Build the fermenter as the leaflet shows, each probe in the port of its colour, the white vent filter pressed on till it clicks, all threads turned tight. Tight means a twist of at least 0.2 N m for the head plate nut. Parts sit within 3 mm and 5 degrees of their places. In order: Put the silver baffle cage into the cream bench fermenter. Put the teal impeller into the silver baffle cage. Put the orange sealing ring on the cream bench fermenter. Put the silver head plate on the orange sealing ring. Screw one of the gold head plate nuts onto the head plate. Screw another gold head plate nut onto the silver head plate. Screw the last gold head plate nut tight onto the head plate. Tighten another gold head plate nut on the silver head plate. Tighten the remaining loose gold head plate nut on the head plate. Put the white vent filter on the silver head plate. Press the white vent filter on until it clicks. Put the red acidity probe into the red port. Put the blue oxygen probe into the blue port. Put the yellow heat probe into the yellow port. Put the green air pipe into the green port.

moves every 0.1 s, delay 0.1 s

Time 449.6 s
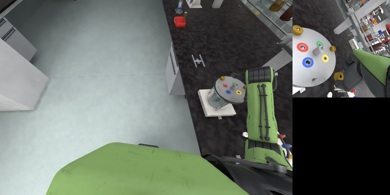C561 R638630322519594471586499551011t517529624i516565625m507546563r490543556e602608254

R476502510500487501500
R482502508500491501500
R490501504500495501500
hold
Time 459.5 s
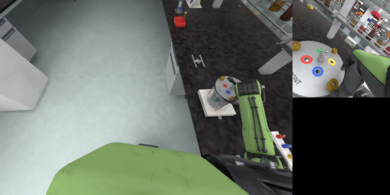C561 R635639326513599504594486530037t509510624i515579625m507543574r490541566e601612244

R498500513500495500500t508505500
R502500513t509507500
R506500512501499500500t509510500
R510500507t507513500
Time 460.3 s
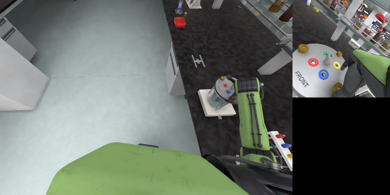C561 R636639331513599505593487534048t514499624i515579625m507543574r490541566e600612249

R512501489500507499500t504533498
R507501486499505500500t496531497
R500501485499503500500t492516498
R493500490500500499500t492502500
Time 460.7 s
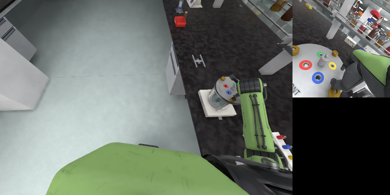C561 R638639327513599504595486526016t527531622i515579625m507543574r490541566e601611245

R489499498500497499500t491495501
R489500506500495500500t490489502
R491501509500494500500t492484503
R492501511500493500500t496477504
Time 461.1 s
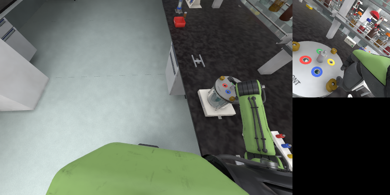C561 R635638326514599505595486529008t515538620i515579625m507543574r490541566e601612244

R492501513500493500500t500472505
R495501513500495500500t503468505
R499501513t509464505
R503502509500501501500t514462504
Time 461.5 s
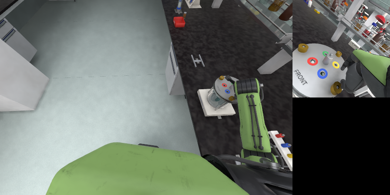C561 R633638331513599506592486538011t502535619i515579625m507543574r490541566e598613248

R506502504501504501500t519462503
R507503497501506501500t524463502
R507504491501508500500t528464501
R504505487501509500500t527466500
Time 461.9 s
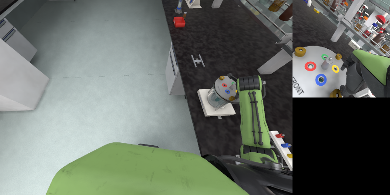C561 R637638333513599505592486536025t500521622i515579625m507543574r490541566e599612251

R500505484501509500500
R496506483501507500500t520469497
R492506484500505500500t516469497
R487506488500502500500t513470497
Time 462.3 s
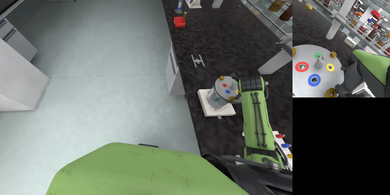C561 R638637329513599504595486527026t513520625i515579625m507543574r490541566e600610248

R484505495500498500500t512470497
R485503503501495499500t513479497
R491499507500494499500t499509501
R492499503500495500500t492518502
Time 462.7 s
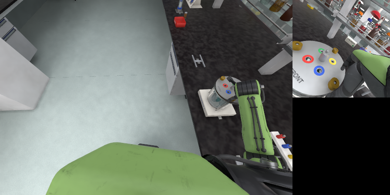C561 R634639326513599505595486530053t525493622i515579625m507543574r490541566e601612244

R490498498500496500500t492518502
R490498496t495512501
Rt497506500
hold
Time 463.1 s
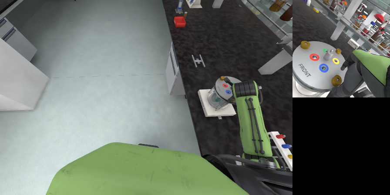C561 R630638327513599505593486535035t517512624i515579625m507543574r490541566e599613243

R500501502
R500501501500499500500i500498500
R499500501498497499500t500504500i500495500
R498500501495495499500
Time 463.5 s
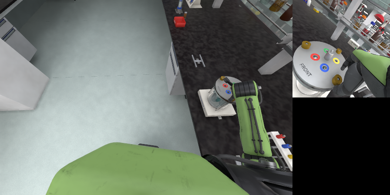C561 R630638327513599505592486536031t515515624i515579625m507543574r490541566e599613243

R498500502492492498500t500504500i500496500
R498501502490489497500t500504500i500496500
R498502502488486496500t500504500i500496500
R498502501488485496500
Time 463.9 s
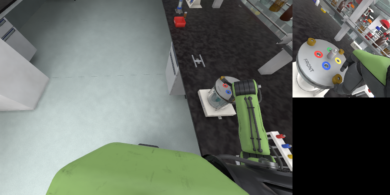C561 R629638327515599497588488547024t515519624i515574625m507543574r490541566e599613245

R497501501489485496500
R497501502490484495500
R497501502491484495500t500502500i500498500
R497501501491484494500t501507499i501493499m500500498r500500498
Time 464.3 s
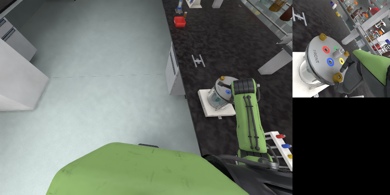C561 R629639327524596485575492566020t515522624i515571625m507543574r490541566e597614246

R497501501492484494500t500500501i500500501m499500500r500499500
R497502501492484494500t500499500i500502500
R497502500493484493500m500500501r500500501
R497502500493483493500
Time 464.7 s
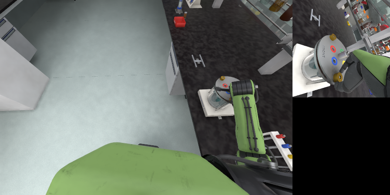C561 R628639327535592481557495582018t515523625i516569626m506543574r490540566e597615245

R497502500494484492500
R497502500494484493500
R497502499495487493500
R498501500497490495500
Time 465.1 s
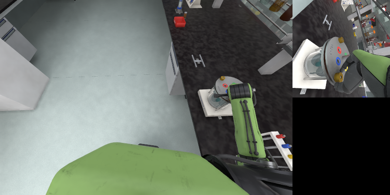C561 R628640327549585482536499593019t515523624i516571625m506543574r490540566e596616242

R498501500498494497500
hold
hold
hold
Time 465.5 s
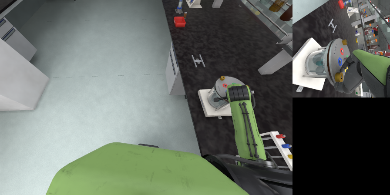C561 R627640327555582484527500596019t515523624i516571625m506543574r490540566e596616240

R500500500500501501500t500505500i500497500
R500500500501503501500
R501500500501503502500
R501500500501503502500t500501500i500497500
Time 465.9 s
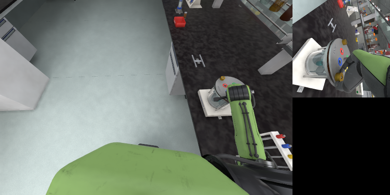C561 R627640327554583484529500596015t515526624i516569625m506543574r490540566e596616240

R501500501500504502500t500499500i500497500
R500499501501505503500i500497500
R501499501502512506500t500499500i500496500
R503499501505520510500
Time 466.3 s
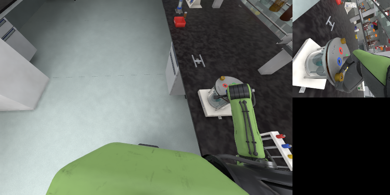C561 R627640327550585482535500594015t515525624i516566625m506543574r490540566e596616242

R504498501508530513500t500503500i500498500
R504498500511536515500t501510498i501492498m500500498r500500498
R504498499514540514500t501515496i501488496m500500497r500500497
R504499498515540512500t501508498i501493498m500500497
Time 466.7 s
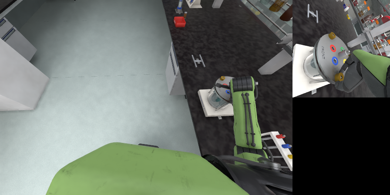C561 R628640327523595477572500570012t514527624i516564625m506543573r490540565e595615249

R504499497517541510500t502509498i501492498m500500497r500500497
R503499496519540508500t502507498i501494498m500500497r500500497
R502499495523539505500t502508498i501493498m500500497
R501499495526536502500t502507498m500500497r500500497
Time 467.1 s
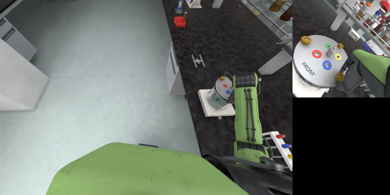C561 R628640327501600496598500520011t514527624i516564625m507543569r490540561e596614253

R500500494532529499500t502507499m500500497
R499501493535520497500i500494499m500500497r500501497
R499500494525511498500m500500497
Rt503510498i501492498r500501498
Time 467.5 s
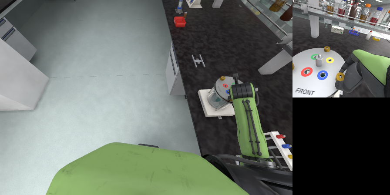C561 R628640326507592538599499484012t515527624i516564625m507543566r490541558e598614242

Rt501512497i501490497m500501498r500501498
Rt502514496i502488496
Rt501508498i501495498r500501499
Rm500501499
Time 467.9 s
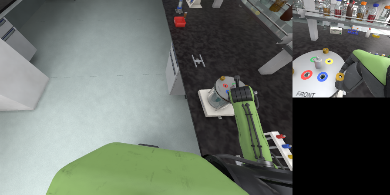C561 R628640326508591542598500482012t515527624i515564625m507544563r490542556e599614238

hold
R501500501
hold
Rt501509498i500493498
Rt502511497i501492498
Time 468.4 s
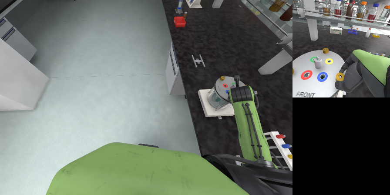C561 R628640326508591541598500482013t515527624i516564624m507545562r490543556e599614239

Rt501513496i501490497
R500500500499500500500t501507499i501495499
R500499500498500500500t500500501i500501500
R500499501495500501500t500498500i500502500
R501499501494500501500t500497500i500503500
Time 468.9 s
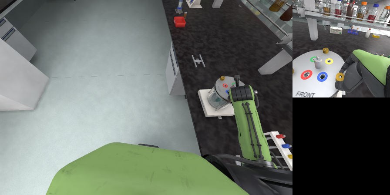C561 R628640326507591540598500482014t515525625i515564625m507545562r490543556e599614239

R501500502489497501500
R501499503483493502500
R500499505477485502500
R500499506473475501500i500501500m500499502r500499502
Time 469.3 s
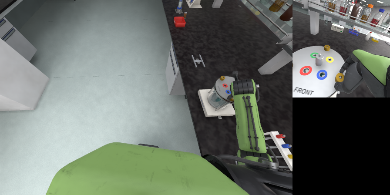C561 R628640327503597522599499488018t515523624i515567625m507545562r490543556e597614246

R500500505473466498500i500502500m500499506r500499505
R499500504476462495500i499503501r500498507
R497500502480460493500m500500506r500498506
R496500502482459491500m499500506r500499505
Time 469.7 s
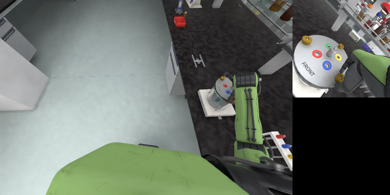C561 R628640327505599488594500535019t515523624i515569625m507544568r490541561e596614253

R495501501484459488500
R495501501485459486500m500499503r500500502
R495502500487460484500m500500502
R495502499489460482500r500500501
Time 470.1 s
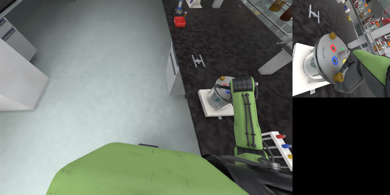C561 R628640327533591476559500581019t515523624i515571626m506543573r490540565e596615249

R495503498493469485500
R497501499497484492500
R499501500
hold
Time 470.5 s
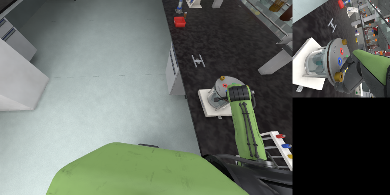C561 R627640327555582485527500596019t515523624i515571626m506543574r490540566e597616240

R499501501500500500500
hold
Ri501500500
R500499500500501500500t500505500i500494500
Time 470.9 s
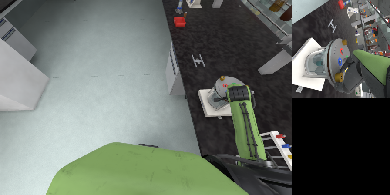C561 R627640327555582485527500596019t515523624i515571626m506543574r490540566e596616240

R500500500500502501500i500494500
R500500501500503502500t500505500i500494500
R500500501501503502500t500499500i500493500
R501500500501504502500i501493500
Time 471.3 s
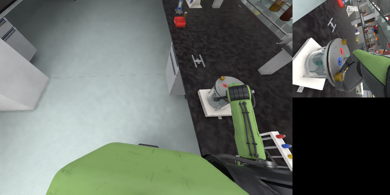C561 R627640327553583483529500596014t514526625i515565626m506544574r490540566e596616241

R501500500501504502500t501505499i501495499
R501500500501508504500t501513497i502488496m500500498r500500498
R502499500503516508500t502521495i503482493m500500497r500500497
R503499501506525512500t502521494i503480492
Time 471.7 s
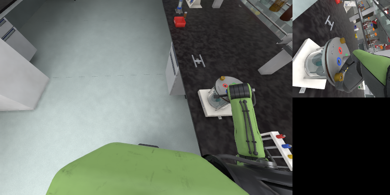C561 R627640327548586481538500593012t514526624i515563626m506544573r490540565e596616242

R504498501510533515500t503521494i504479492m500500497r500500497
R504498500512538515500t503522494m500500497r500500497
R504498499515541514500i503481493m500500497
R503499498517541511500t506522494m500500497r500500497
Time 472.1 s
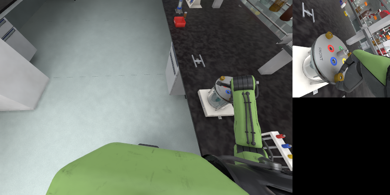C561 R628640328519596478576500565011t512527624i517562625m506544569r490540561e595615251

R503499497518541509500
R502499496520540507500m500500497r500501497
R501499495524538504500
R500500495530532500500
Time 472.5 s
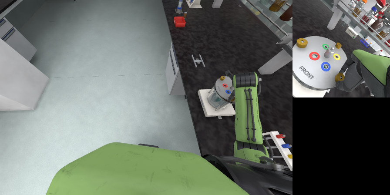C561 R628640327500600500599500513011t512527624i515562625m506544566r490541558e596614253

R499501494536525498500m500500497r500501499
R499501494531515497500
R500501496517506499500t508521493m500501498r500501499
hold
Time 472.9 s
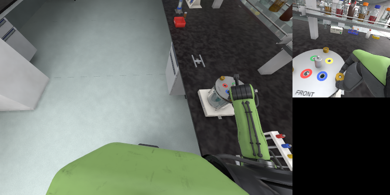C561 R628640327507591540598500482011t514527625i515563626m506544563r490542557e598614241

R500500501501500500500t504519494i503482494r500501499
Rt504517495i503484495
Rt504519495i503482494
R500499501499500500500t502510498i501491498
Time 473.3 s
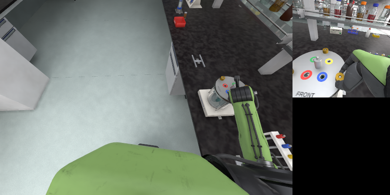C561 R628640326508591542598500482011t515527624i516563626m506545563r490543556e599614238

R500499502497500500500t500501500i499500500
R500499502495500501500t500499500i500502500
R500499502494499501500t501498500i500503500
R500500503490497501500t501497499i500503499
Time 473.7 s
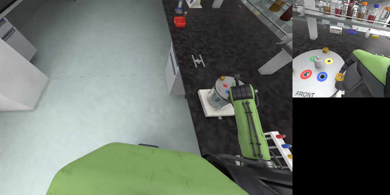C561 R628640327507592537598500482014t514525625i515565626m506545563r490543556e598614240

R501500503483493502500t501495499i500506499m500500502r500499503
R501499505477485502500t500496500i500505500m500500504r500499505
R500499506473475500500t500499500m500500506r500499505
R499499505473466498500m500500506r500499506
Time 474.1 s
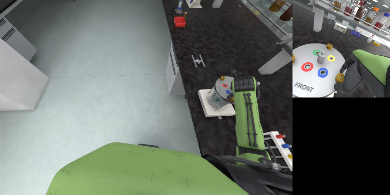C561 R628640327501599514600499497022t515521624i515570625m506545566r490542559e597614249

R498500503476462496500t500502500m500500506r500499505
R498500502479460493500m500500503r500499504
R497501502482459491500m500500502
R496501502484459488500m500500502r500499501
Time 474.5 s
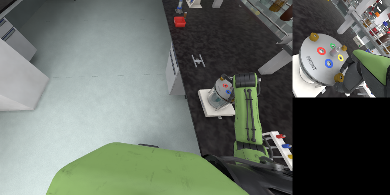C561 R628640327510598482587500549020t515523624i515571626m506545572r490541565e596614253

R495501501485459486500
R495502499487460484500r500500501
R494503498489460482500m500499501
R495502498493469485500
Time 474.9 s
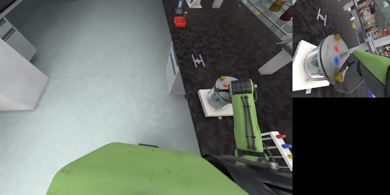C561 R628640327542588478547500588020t515523624i515571626m507544573r490540566e596615247

R497501499497484492500
hold
hold
R499500501500500500500
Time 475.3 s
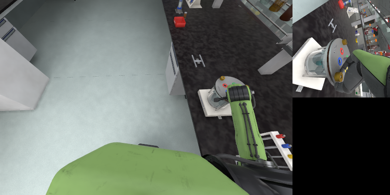C561 R627640327555582485527500596019t515523624i515571626m507543574r490540566e597616240

hold
R500500500
R500500500500501501500t500504500i500494500
R500500501500502501500
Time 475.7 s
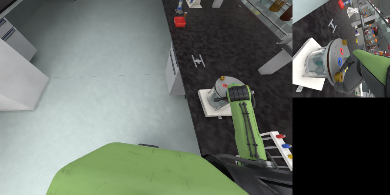C561 R627640327555582485527500596019t515523624i515571626m507543574r490540566e597616240

R500500501501503502500t500504500i500494499
R500500500501503502500t500501500i500493499
R500500500501503502500t500499500i500494500
R501500500500504502500t500504499i500497499
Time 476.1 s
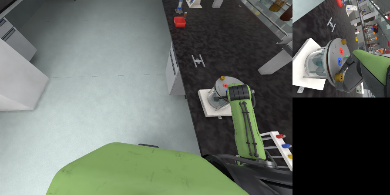C561 R627640327553583483530500595014t515525624i515565625m507543574r490540566e596616241

R501499500501509504500t501512497i502490497m500500498r500500498
R502499500503516508500t502520495i503484494m500500497r500500497
R503498501507525512500t502520494i503481493
R504498501510533514500i503481493m500500497r500500497
